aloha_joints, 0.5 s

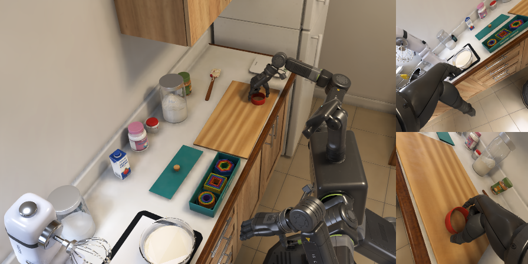R joints 102 113 -79 95 112 -74 -38, 300 -599 39, 0 0 -100, 95 32 0, 55, tips 15 -1 125, 15 94 126, 7 43 74, -10 40 66, -21 39 59. L joints 139 79 -66 107 112 -112 20, 301 372 285, 0 0 -100, -94 34 0, 96, tips 15 12 123, 21 -106 124, 4 -106 125, -13 -107 122, -28 -104 102. Torso joints 204. Base. Camera 371 1023 1331, 11 -72 -69, -99 -10 -6
[2.431, 1.384, -1.149, 1.873, 1.955, -1.955, 0.341, 1.00, 0.015, 0.012, 0.123, 0.021, -0.106, 0.124, 0.004, -0.106, 0.125, -0.013, -0.107, 0.122, -0.028, -0.104, 0.102, 1.773, 1.980, -1.387, 1.654, 1.952, -1.299, -0.655, 0.57, 0.015, -0.001, 0.125, 0.015, 0.094, 0.126, 0.007, 0.043, 0.074, -0.010, 0.040, 0.066, -0.021, 0.039, 0.059, 0.204, 0.000, 0.000, 0.000]

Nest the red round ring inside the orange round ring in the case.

[2.431, 1.385, -1.149, 1.873, 1.955, -1.955, 0.341, 1.00, 0.015, 0.012, 0.123, 0.021, -0.106, 0.124, 0.004, -0.106, 0.125, -0.013, -0.107, 0.122, -0.028, -0.104, 0.102, 1.772, 1.978, -1.374, 1.652, 1.952, -1.309, -0.650, 0.33, 0.016, 0.017, 0.124, 0.016, 0.076, 0.125, 0.007, 0.043, 0.070, -0.010, 0.040, 0.062, -0.020, 0.039, 0.056, 0.204, 0.000, 0.000, 0.000]
